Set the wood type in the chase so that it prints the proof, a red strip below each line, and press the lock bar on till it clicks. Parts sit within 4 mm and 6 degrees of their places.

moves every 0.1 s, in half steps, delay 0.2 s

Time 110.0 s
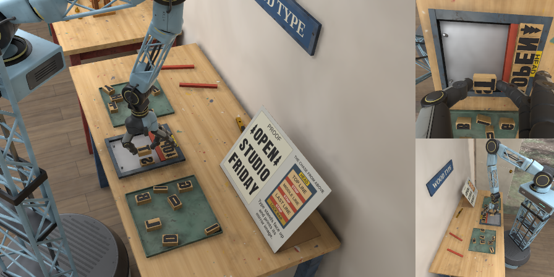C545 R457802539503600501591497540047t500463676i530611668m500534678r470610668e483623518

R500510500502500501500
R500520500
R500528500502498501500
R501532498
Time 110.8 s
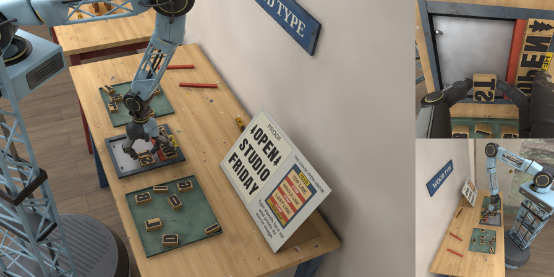C545 R457809539502600502591497541047t500463676i530611668m500534678r470610668e485630516

hold
hold
hold
R500500500t500501500i500503498m500498500
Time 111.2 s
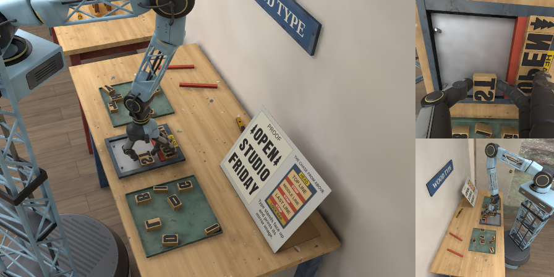C545 R457810538502600502591497541047t500463676i530611668m500534678r470611668e485631516

R500502500t500499500i500501500m500499500
R500500500m500501500
R500496500t500499500
R500480500t500499500i500498501m500501500
R499462504t500498500i500497502m500502500e490460500
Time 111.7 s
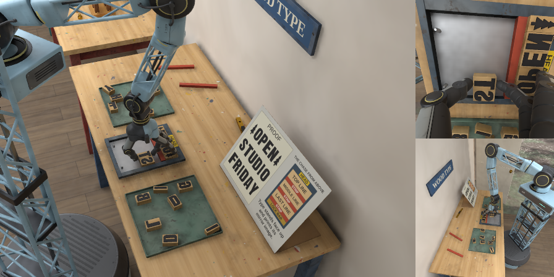C545 R457810538502600502591497541049t500462676i530611668m500535678r470611667e485631515

R494456525i500502498m500503500r500504497e488456523
R487460550500498500500t500498500i500510493r500509494e487458558
R483476580500494500500i500512491r500510493e488476586
R479490599499492502500i500510492m500501500r500509493e487490608
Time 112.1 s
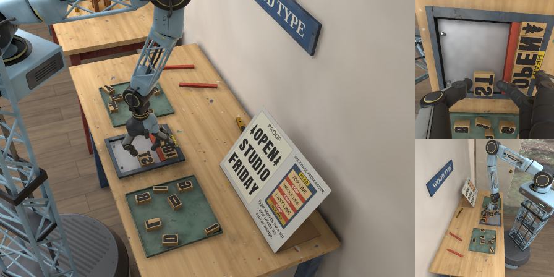C545 R456802542502600502591497541053t500461676i530611668m500537678r470612666e483622521

R474496605499494502500i500505495
R474496605498494499500i500505496r500504497
R476498607498492499500
R476498607500492500500
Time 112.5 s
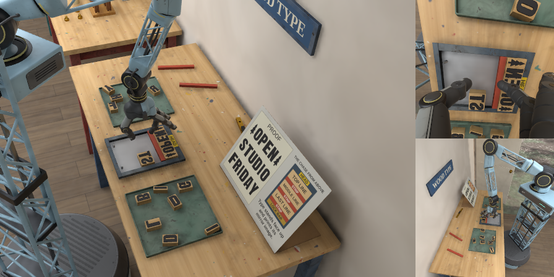C545 R452800562502600502589498545055t500460676i530620661m500538678r470623659e479620545

R476496607500492500500i500504496e461494600
R477496605501494498500e452490601
R478496603501494498500i500503497e441488610
R477496605500492500500i500503497e435486608
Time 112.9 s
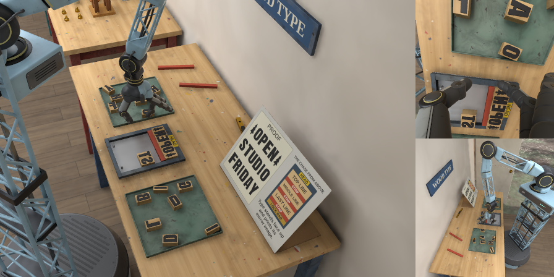C545 R446799585502600502586497550055t500460676i530622659m500538678r470624657e470619569

R476496607500492500500e441492590
R477496605500492500500e452500569
R477496602500492500500i500503497e459506555
R476496599500494500500e446500562
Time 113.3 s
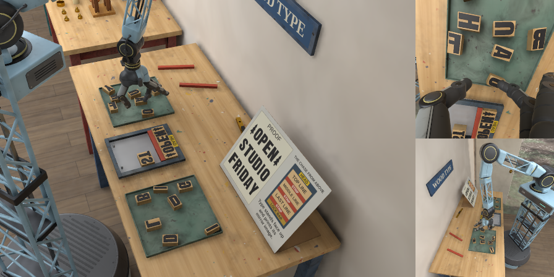C545 R441798608502600502584497555055t500460676i530621660m500538678r470624657e457617589

R479498589501494498500
R483500577i500503497
R490508550500498500500
R498516523500498500500i500503497
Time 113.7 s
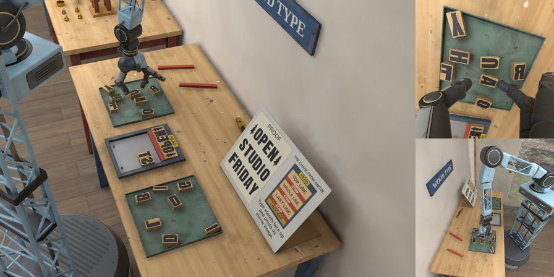C545 R436798629503600502581497559055t500460676i530620661m500538678r470624657e446617601

R500516507i500503497
R499510504i500506494
R499506502
R501504498
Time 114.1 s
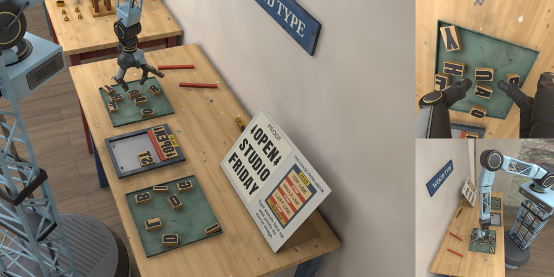C545 R435801634503600502580497560055t500460676i530618663m500538678r470624657e446621603

hold
hold
R498514499
R498528499
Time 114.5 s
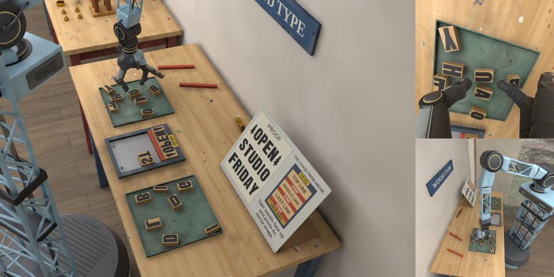C545 R435802634503600502580497560055t500460676i530619662m500538678r470624657e445621604

R500536497
R503534500
R500530500
R500522500
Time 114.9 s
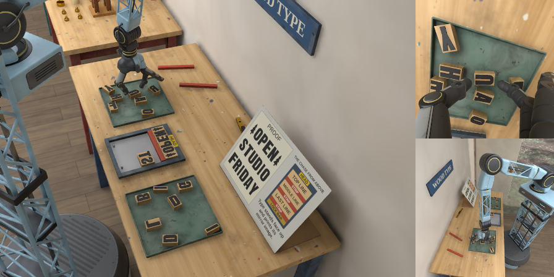C545 R435808633503600502580497560055t500460676i530619662m500538678r470624657e446627606

R500512500
R500504500
hold
hold
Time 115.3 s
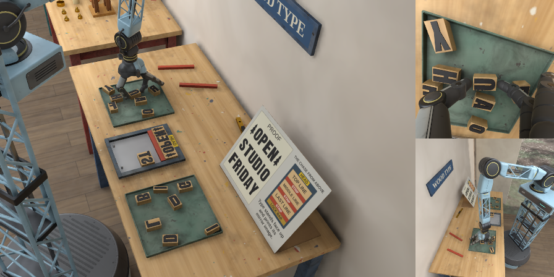C545 R435812633503600502580497560055t500460676i530619662m500538678r470624657e446630607

Rt500501500m500499500
Rt500504500m500495500
hold
Rt500504500m500495500
Rt500499500m500499500
